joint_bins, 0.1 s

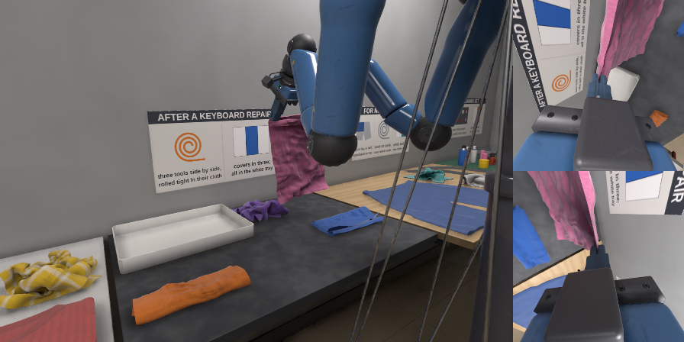R joints -20 7 137 -12 -107 -78, 498 -112 386, 62 1 -78, 78 0 62, 2. L joints -23 8 136 -15 -108 -76, 497 94 386, 61 0 -79, -79 0 -61, 2. Torso joints 817. Base. Camera -250 604 388, 85 -49 -20, -51 -86 -4

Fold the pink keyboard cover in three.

132 130 125 131 129 126 9 127 131 124 128 130 129 9 128 128 128 128
